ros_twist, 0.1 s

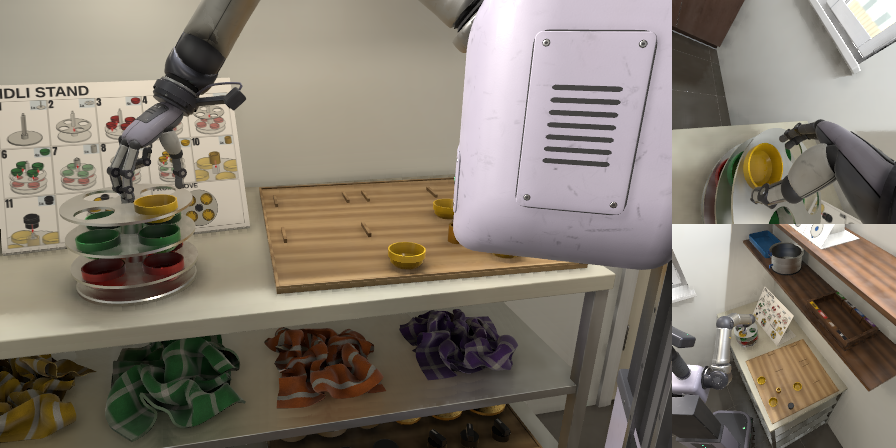R 557 -165 157, 3 -1 -100, 48 88 1, 65, tips 13 0 104, 20 77 105, 5 77 106, -8 34 54. Base. Camera 91 471 384, 28 -89 -35, -95 -30 0

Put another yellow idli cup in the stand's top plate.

twist: {linear: {x: -0.146, y: -0.172, z: 0.098}, angular: {x: 0.01, y: 0.00, z: -0.27}}
gripper: {position: 0.070}
thumb: {thumb_x: 0.000, thumb_y: 0.000, thumb_z: 0.000}
index: {index_x: 0.000, index_y: 0.000, index_z: 0.000}
middle: {middle_x: 0.000, middle_y: 0.000, middle_z: 0.000}
ring: {ring_x: 0.000, ring_y: 0.000, ring_z: 0.000}
cmd_vel: {linear: {x: 0.000, y: 0.000}, angular: {z: 0.00}}
